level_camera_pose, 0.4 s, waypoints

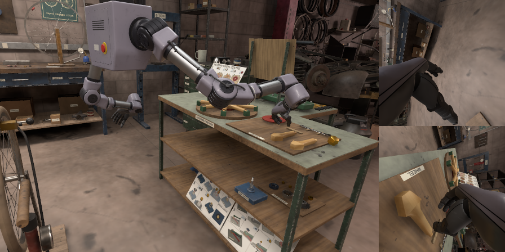R 471 349 1093, 50 80 34, -56 0 83, 35, tips 15 22 124, 23 71 125, 5 72 126, -11 40 66, -27 37 59. L -464 565 1579, -40 85 -34, 47 -12 -87, 96, tips 15 12 123, 26 -105 124, 5 -106 125, -16 -106 122, -40 -102 103. Base. Camera 1232, 1 33 94, 100 -4 0
R618587523550580534444500583035t500500500i500500500m500500500r500500500l500500500 L384641645460585466547488413096t500500500i500500500m500500500r500500500l500500500 B500500500

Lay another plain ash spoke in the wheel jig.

R619597520552580530449500586035i500501500m500501500r500500499
